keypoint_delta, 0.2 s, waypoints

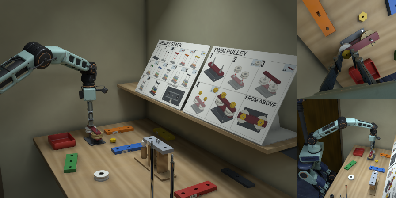R -304 534 1623, 0 100 0, 23 0 -97, 29. Camera 628, 0 25 97, 100 0 0

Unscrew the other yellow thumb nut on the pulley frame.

R499500501486499478510499522
